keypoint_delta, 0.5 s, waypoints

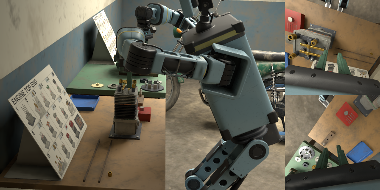R 14 444 2025, 0 100 0, -64 0 -77, 25. L -42 497 1616, 0 100 1, -1 1 -100, 28. Base. Camera 760, 1 32 95, 100 -3 0

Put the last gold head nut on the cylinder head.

R500500500500499500500499500 L484548405538501519458501478
